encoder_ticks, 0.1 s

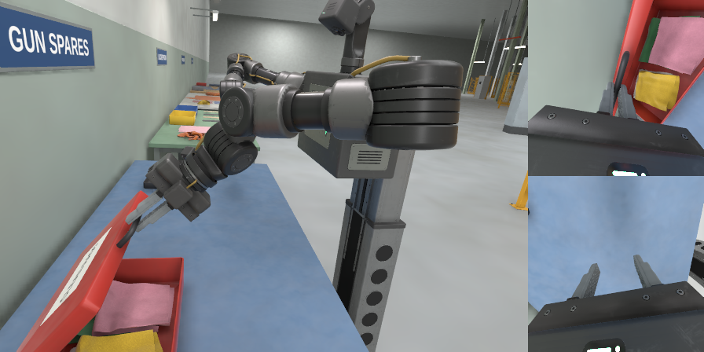R joints 111 52 -124 139 -69 -4 85, 359 -328 973, 0 0 -100, -100 4 0, 61. L joints 110 64 -115 120 -48 -34 44, 597 394 1081, 76 0 -65, -65 1 -76, 10. Torso joints 781. Base. Camera 501 938 1351, -21 -92 -32, -98 20 7
3316,2635,635,3632,1262,2004,3020,61,3304,2782,740,3417,1507,1657,2550,10,781,0,0,2048

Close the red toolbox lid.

3316,2638,634,3629,1262,2005,3015,61,3302,2776,742,3414,1510,1665,2558,0,781,0,0,2048
